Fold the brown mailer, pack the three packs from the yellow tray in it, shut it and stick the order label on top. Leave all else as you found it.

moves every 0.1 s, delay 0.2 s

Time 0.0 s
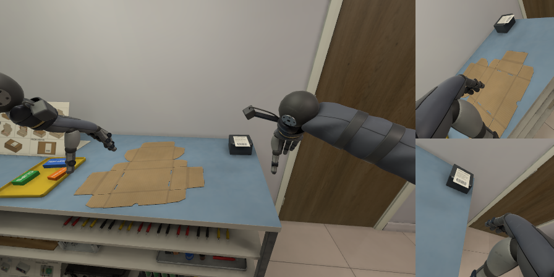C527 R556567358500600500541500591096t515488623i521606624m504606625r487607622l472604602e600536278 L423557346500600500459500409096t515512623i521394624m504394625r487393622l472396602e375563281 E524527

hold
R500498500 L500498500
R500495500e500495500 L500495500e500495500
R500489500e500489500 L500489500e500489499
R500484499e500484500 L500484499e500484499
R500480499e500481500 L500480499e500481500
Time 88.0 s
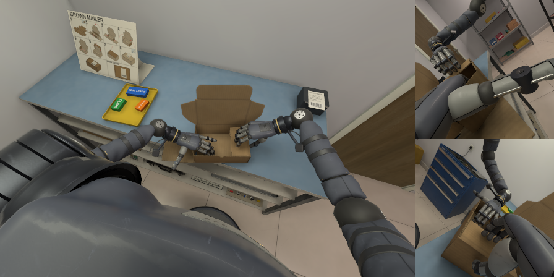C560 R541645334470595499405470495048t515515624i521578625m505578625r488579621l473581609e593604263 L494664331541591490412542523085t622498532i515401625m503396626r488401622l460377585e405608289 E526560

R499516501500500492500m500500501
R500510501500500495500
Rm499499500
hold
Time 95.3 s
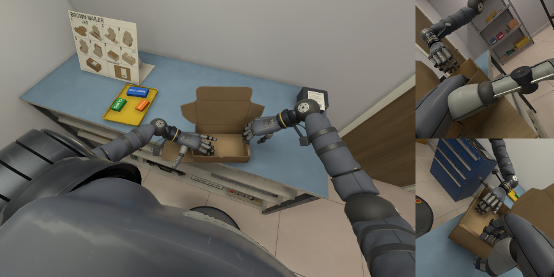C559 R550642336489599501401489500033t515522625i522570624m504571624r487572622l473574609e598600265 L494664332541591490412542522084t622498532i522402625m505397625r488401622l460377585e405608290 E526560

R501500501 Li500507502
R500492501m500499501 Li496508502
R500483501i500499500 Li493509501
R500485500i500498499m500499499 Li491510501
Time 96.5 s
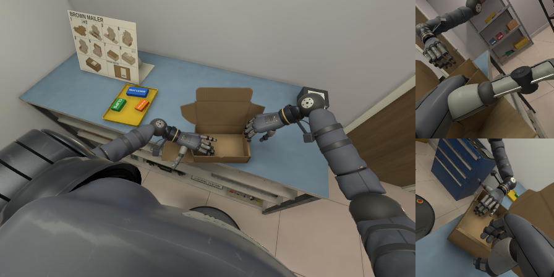C560 R550636335492600500400492500034t515522625i521571625m504571625r487572622l473574609e599598264 L494665331541591490412542523085t622498532i519401624m504396625r488401622l460377585e405608289 E526560

R467491509499515498500t500476499i500524500m500524500r501520500l500518495e492501505 Li505509503m501502501
R467498502499518497500r500514500 Li500508503m501502501
R471506494499519497500r500510500l500508496 Li496509502
R476514489499520497500l500503498 Li492511501m500501500
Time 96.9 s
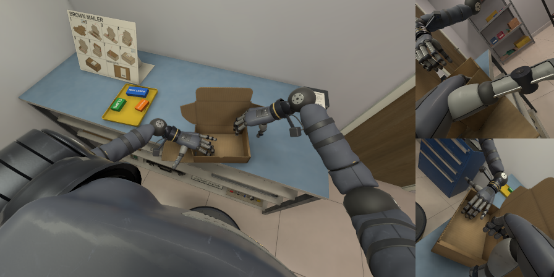C560 R540632339494600500401494515079t515500625i521595626m504594626r488593622l472594607e596597267 L494664332541591490412542522085t622498532i526400626m504396625r488401622l460377585e405608288 E526560

R480520487500520497500l500503499 Li491506500
R485530489499519497500 Li491504499m499499499
R492541495499517498500 Li493504499
R498544501499513498500 Li497505500m499499499
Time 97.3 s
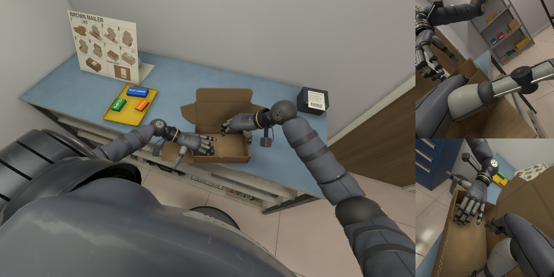C560 R529638336499600500410499543095t515492624i521602625m504602626r488602622l472601604e593604262 L494665331541591489412542522085t622498532i520401626m504397626r488401622l460377585e405608289 E526560

R503540506500507499500 Li503506501
R504531507 Li508508502m501500500
R502521504 Li509510503m501501501
R500511501500500500500 Li509509503m502502502
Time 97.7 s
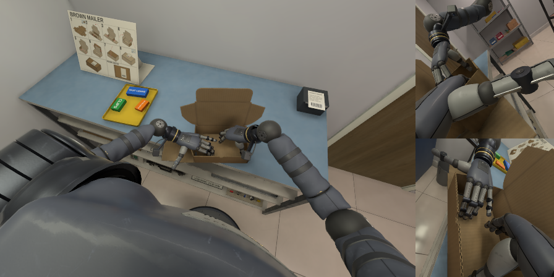C560 R528655335502600499419502559096t515492624i521602625m504602626r488602622l472602603e589610256 L494665331540591490412542523086t622498532i516400624m503395624r488401622l460377585e405608289 E526560

R501509499 Li508509503m501501501
Rm500503501 Lm500501500
Rm500504501 Li503509502
Li498510502m498501499
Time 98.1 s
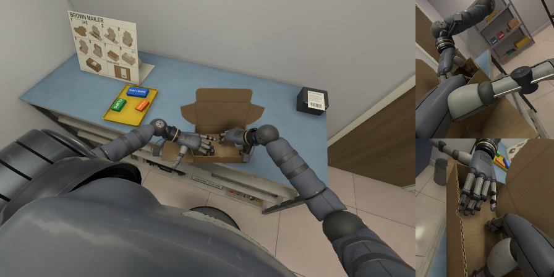C559 R528659337500600501420499559095t515492624i521602625m504600624r488602622l472602603e588611256 L494665332541591490412542522085t622498532i524401626m505396626r488401622l460377585e405608289 E526560

Rm499505501 L500506498500501500500i495511502m499500500
L502505498499501496500i492511501
Rm499506501 L504504499498501494500i492509500
R501508500t501500500 L507503500498501494500i493504499m501500500
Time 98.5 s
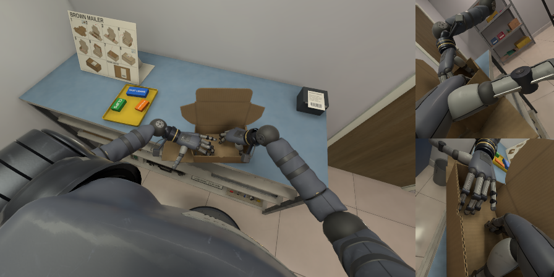C560 R528659337500600501420499560095t515492624i521602625m505600624r488602622l472602603e588611256 L494665332542590490412543522084t622498532i523402626m503397625r488401622l460377585e405608289 E526560

L508501500499500495500i497498498
Rt501499500m499507502 L508496500499500498500i503490498
L504488501i506492499e494496504
L498479502500500500500i505496500e487489504
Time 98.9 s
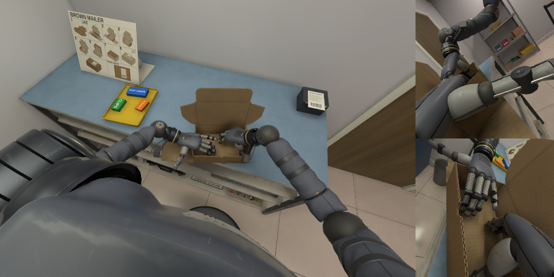C560 R528659337500600501420499559095t515492624i521602625m504600625r488602622l472602603e588611256 L496664331549586488417551522081t622498532i515408625m504396625r488401622l460377585e408610288 E526560

Rm498509500 L488472502501500502500i503500501
Rm498509500 L478468502501500504500
L468469503501500505500
Rm498510500 L460474503501500505500
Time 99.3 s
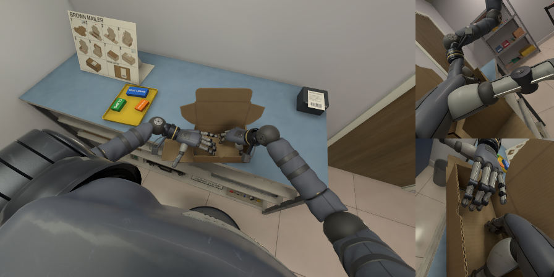C560 R528658337499600502420498559095t515491624i521602625m505600626r488602622l472602603e588611255 L495655331548587488416550522085t622498532i520401625m504396625r488401622l460377585e402606289 E526560

L461480503501500505500
L469486503500500504500
Rm498509499 L481492503
Rt500501500 L492497502500500501500
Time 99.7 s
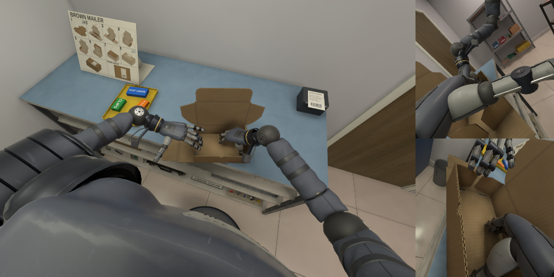C559 R528658337499600502420498559096t515491624i521602625m504602626r488602622l472602603e588611255 L480644331542590490412543523085t622498532i521401625m504396625r488401622l460377585e390593288 E526560

Rm499505500
Rm499502500
Rm499501501
Rt499501501m499500501
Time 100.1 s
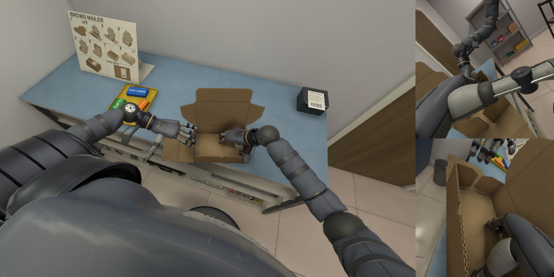C560 R528659337499600501420499559096t515491624i521602625m503608625r488602622l472602603e588611255 L475641331540591490412541523085t622498532i521401625m504396625r488401622l460377585e386589287 E526560

Rm500499501
Rm500498501 L500502502
Rm500497501 L500503503
Rt499502500
Rm500496502
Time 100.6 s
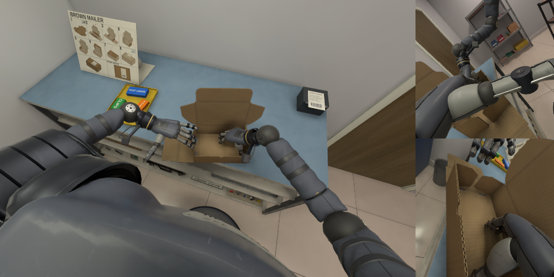C560 R528659337499600501420499560096t515491624i521602625m503607625r488602622l472602603e588611255 L475642332540591490412541523085t622498532i521401625m504396625r488401622l460377585e387589287 E526560

Rm500496502 L500500501
Rt500502500m500495502 Lt496507516i500493499m500497500r500492500l505508509
Rm501494502 Lt480516547l512519517
Rt500503500 Lt455519569r500495500l511517515
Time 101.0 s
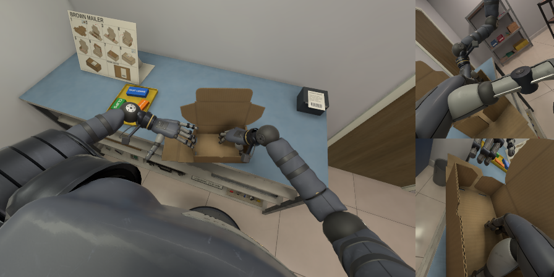C560 R528659337500600501420499560096t514492624i521602625m503606625r488602622l472602603e588611255 L475642332540591490412541523085t622498532i521401625m504396625r488401622l460377585e387589287 E526560

Rt501504501m501493502 Lt426512570r500498500
Lt411499548l502504503
Rm500492502
hold
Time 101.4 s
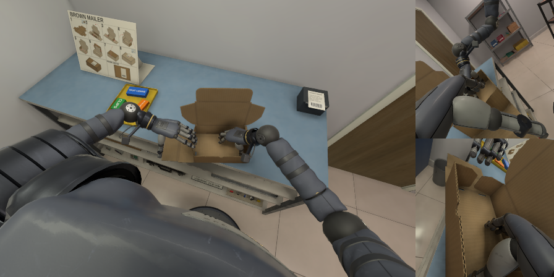C560 R528659337499600502420499560095t515494624i521602625m504605625r488602622l472602603e588611255 L475642332540591490412541523096t567519609i521395624m504394625r488393622l471395601e387589287 E526560

Rm500491502
Lt497499500
Rm501490502 L499500500t498495501i500504501m500504500r500505500l500503502
L492500496t499487501i500512501m500512500r500513500l500509505
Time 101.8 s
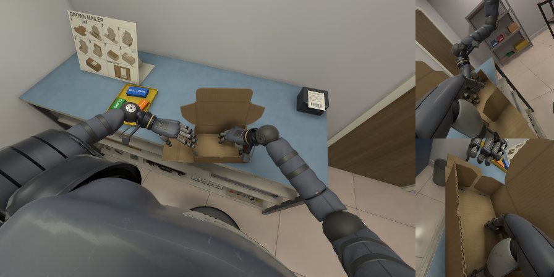C560 R528659337499600502420499560094t515494624i521602625m504605625r488602622l472602603e588611255 L475642332540591490412541523096t516513623i521395624m504394625r488393622l472396602e387589287 E526560

Rm501490502 L485501493t499484501i500512500m500512500
Rm500489502 L481501491t500486500i500508499m500512500r500511500l501509504
L480500490t500487500i500508499m500512500r500511500l501510503e490488488
Rm500489502 L480500489t500488500i500512500m500512500r500512500l501509502
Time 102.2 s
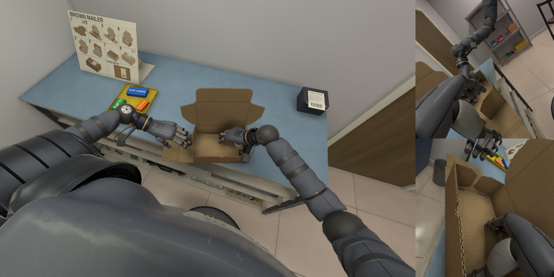C560 R528659337499600502420499560094t515494624i521602625m504605625r488602622l472602603e588611255 L470642329540591490412541522078t515499624i521408626m504405625r488405622l472404607e385588284 E526560

Rm501488502 L480501490t500493500i500512500m500512500r500511500l500508501
L479501490t500495500i500505500m500505500r500505500l500506500
L478502490t500501500m500501500r500504500l500505500
Rm501488501 L476511490499497498500t500490499i500505499m500502499l500503500
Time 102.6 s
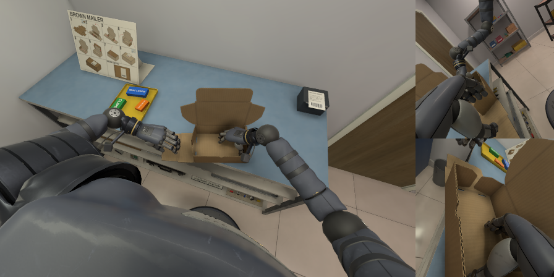C560 R528658337499600502420498560094t515494624i521602625m504604625r488602622l472602603e588611255 L461642325540591490412541523053t515487624i521420625m504419625r488418622l473415609e381583278 E526560

L473522491499494496500t500498500i500502500m500502500
Rm501487501 L469532496499490493500t501488499i500507500m500504500r500501500e508515475
L467538502499488491500t500503501i500499501m500501501e513521481
Rt501501500 L469543506499487491500e518527488
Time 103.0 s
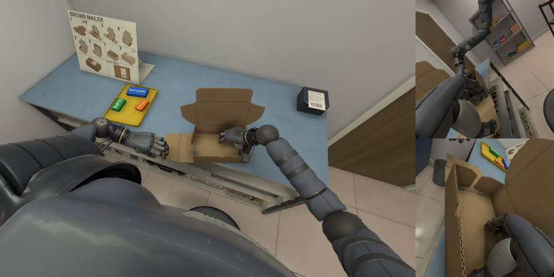C560 R528658337499600502420499560093t515494624i521602625m504602625r488602622l472602603e588611256 L450648321544589492412545517045t515482624i521423625m504421625r488420622l473419609e381584268 E526560

L474545507499487491500e521531496
Rm500490502 L488547505499488492500t500503500e525533501
L503547503500490494500e528532505
Rm500491502 L514538501500494497500
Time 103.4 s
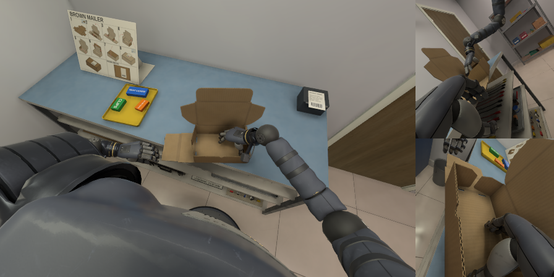C560 R528658337500600502420499560092t515494624i521602625m504601625r488602622l472602603e588611256 L438666323558582501418558499047t515484625i521422626m504422626r488421622l473419609e388595262 E526560

L517526500499497499500
Rm500492502 L511513500
hold
hold
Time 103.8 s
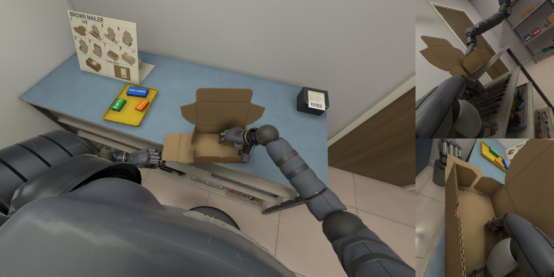C560 R528658337499600502420498559092t516495624i521602625m504601625r488602622l472602603e588611255 L444680323562578505422562492048t515485625i521422626m504422626r488421622l473419609e399606265 E526560

Rm500492502
Rt500501500m501493502
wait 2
Rm500493502
Rm500494502
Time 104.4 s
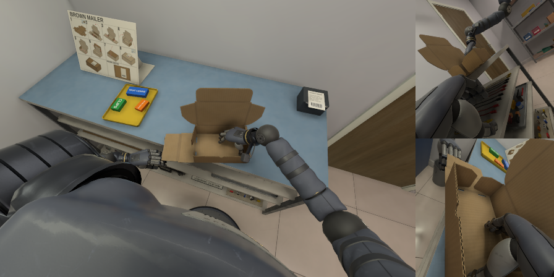C560 R528658337499600502420498560091t516495624i521602625m504601626r488602622l472602603e588611256 L444680323561579506422562492048t515485625i521422626m504422626r488421622l473419609e399607265 E526560

hold
Rt500499500
Rt499497500m500494501
Rt499496500 L506502501
Rm500495501 L515506502
Rt500498500 L519502503
L516492503
L509479502
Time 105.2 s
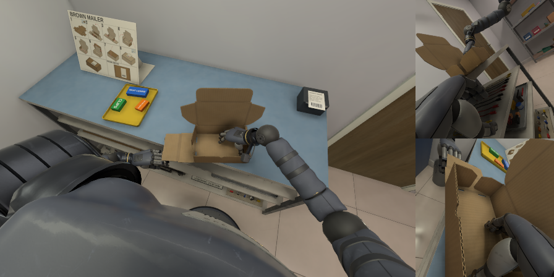C560 R528658337499600502420498560095t515492624i521602625m504601625r488602622l472602603e588611255 L448682324561579506422562492048t515485625i521422626m504422626r488421622l473419609e401608265 E526560

L501468501
Rm500496502 L499461502501500497500e482482489
L502460502501501492500
L507461502501502490500
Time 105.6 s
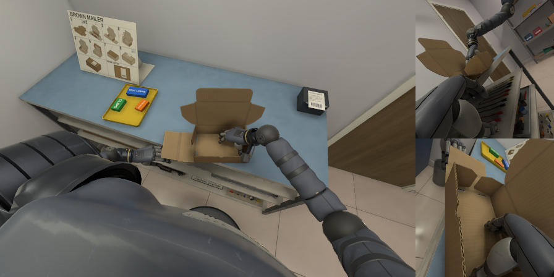C560 R528658337499600502420498560096t515491624i521602625m504601625r488602622l472602603e588611255 L451671324562579506422562493048t515485625i521422626m504422626r488421622l473419609e398605261 E526560

Rm500496501 L511462503500502490500m499499499
L516464503500503492500
Rm500497501 L521466503500504494500e495495503
L526470504500505497500m500498500
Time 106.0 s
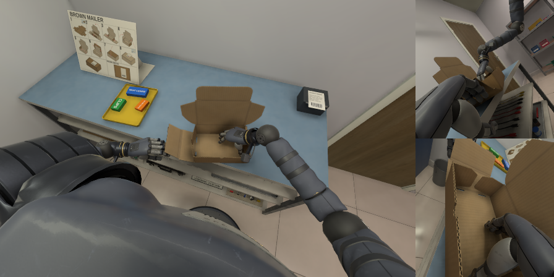C560 R528658337499600502420498560096t515491624i521602625m504602625r488602622l472602603e588611255 L454654325572570505430572495048t515485625i521422626m504423625r488421622l473419609e394601258 E526560

L529474505500505499500
L531479505500504500500
L531486504500503500500
L530491503500502500500m500498501e504505511
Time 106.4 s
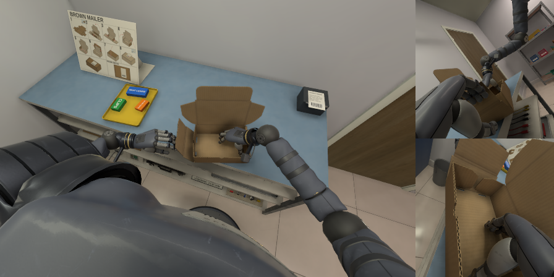C560 R528658337499600502420499560096t515491624i521602625m504602625r488602622l472602603e588611255 L466641326574567500433574500048t515485625i521422626m504422625r488421622l473419609e392599261 E526560

L530493503500502499500e505506511
Rt500499499 L530497502500502500500m500498501e506507511
Rm500497502 L530502501500501501500e508509510
L527506501500500505500
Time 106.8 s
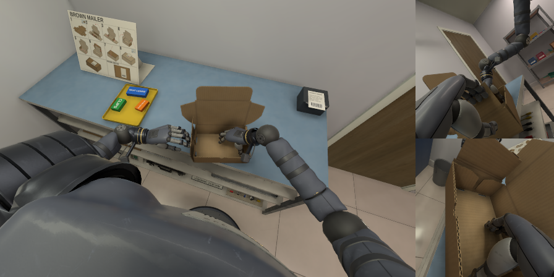C560 R528658337499600502420499560096t515491624i521602625m504602625r488602622l472602603e588611255 L479637327574567497433574503048t515485625i521422626m504421625r488421622l473419609e394601266 E526560

L523508501500500511500
Rt500500501 L517508501501500516500
Rt500501501 L511507501501500518500
Rm500497501 L507506501501500518500
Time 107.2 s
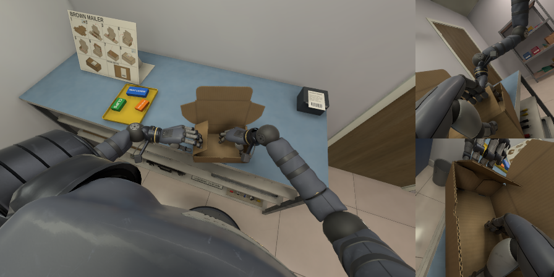C560 R528658337499600502420498560096t515490623i521602625m504602625r488602622l472602603e588611256 L489640327566575496425566503048t515485624i521422626m504422625r488421622l473419609e395603271 E526560

L506506501501500518500
Rm500498501 L506506501501500519500
L505507501501502519500m501499500
L504510502501502517500
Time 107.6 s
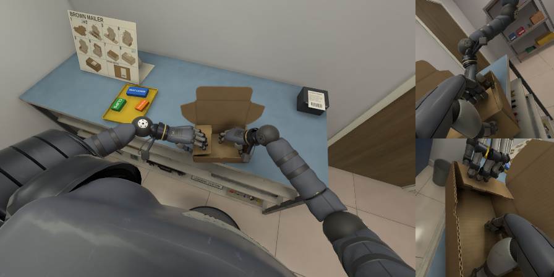C560 R528658337499600502420498560096t515491624i521602625m504602625r488602622l472602603e588611255 L491643327544590498410544504048t515485624i521422626m504421625r488421622l473419609e390595282 E526560

L503513502501502514500
L503515501501501511500
L502516501500500509500
L501513501500500507500
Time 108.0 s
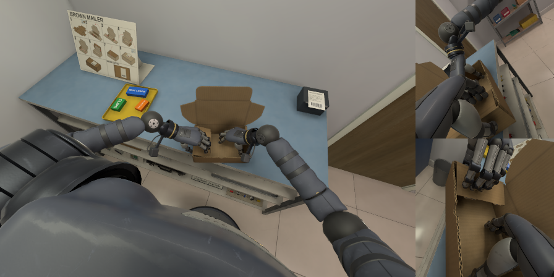C560 R528658337499600502420499560096t515491624i521602625m504603625r488602622l472602603e588611255 L492647328522598499403522508049t515485624i521422626m505420625r488421622l473419609e391591294 E526560

Li501500499m499501500
L500503501i501501499
Rm500497502
hold
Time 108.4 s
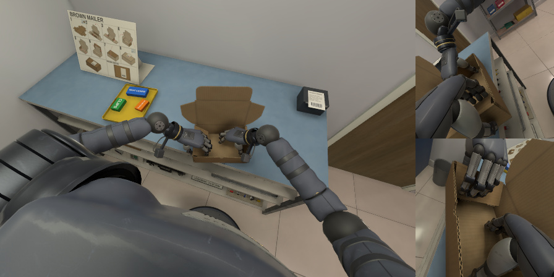C560 R528658337499600502420499560096t515491624i521602625m504603625r488602622l472602603e588611255 L492651328514599499401514508049t515485624i521421625m504420625r488421622l473419609e394594296 E526560

Rt500501500 Lt500497500i500500501r500504500l500504500
L499503501500500501500t500495500m501500500r500505500l500505500
L498505501500500502500m501500500r500505500l500505500
L498505501500500503500t500499500l500502500
L499504501500500503500t500495499i499505499m500503499
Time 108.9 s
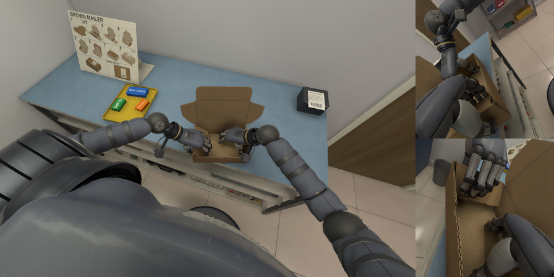C560 R528658337499600502420498560096t515492624i521602625m504603625r488602622l472602603e588611256 L492652328514599499401514508048t515483625i521420625m504420625r488424622l473422609e394594296 E526560

L499503501500500503500t500495499m499502500
L498503501t500494499m499503500l500501500
L498503501500500501500i500504500r500502500l500502500
L498504501t500496500i500505500m500503500
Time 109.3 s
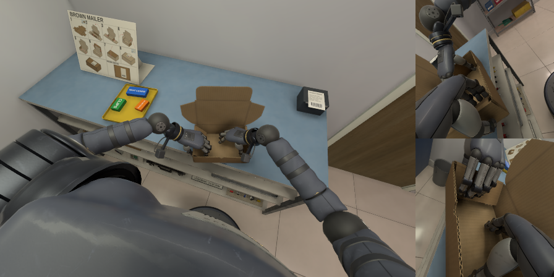C560 R528658337499600502420498560096t515492624i521602625m504603625r488602622l472602603e588611256 L491653328510600499401510508042t515479624i521422625m504422625r488426622l472424609e394594296 E526560

L498503501r500502499
L498503501t500497500i500505500m500503500r500502499l500502500
L498502501t500496500i500505500m500503500l500502500
L498502501t500496499r500500501l500502500
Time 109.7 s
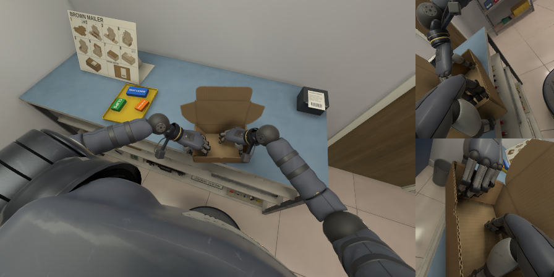C560 R528658337499600502420498560096t515492624i521602625m504603625r488602622l472602603e588611255 L490654328509600500401509508037t515476624i521424625m504424625r488427622l472426609e394594296 E526560

Rt501501499 L498502501t500496499i500506499m500503499l500502500
Rt501503500 L497502501t500495499i500507499m500504499l500503500
Rt501504500 Lt501495499i500507499r500502499
Rt500501501 L497501501t501494499i500507499m500503500
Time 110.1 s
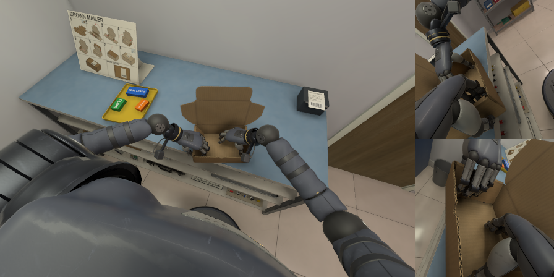C560 R528658337499600502420498560096t515492624i521602625m504603625r488602622l472602603e588611255 L490655328509600500401509508032t515473624i521426626m504426625r488428622l472428609e393594296 E526560

Rt499498501 Lt501494499i500507499m500503500l500501500
Rt499497500 L498501500t501493499i500508499m500504500l500501500
Rm500497501 Lt500493498i500508498m500505499l500502500
Rt500499499 L498500500t500492498i500510498l500502500
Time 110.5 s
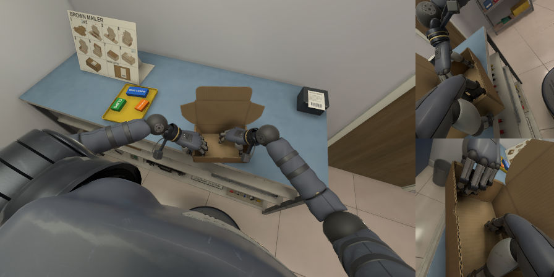C560 R528658337499600502420498560094t516494624i521602625m504602625r488602622l472602603e588611255 L488655328509600500401509508024t515468623i521429625m504429625r488429621l472430609e393593295 E526560

Lt501491498i500511498m500505499r500501500l500503500
L498500501t501490498i500511498
L498500501t501489497i499512497m500505499
L498500500t501487496i499514496m501507498r500501500l500502500
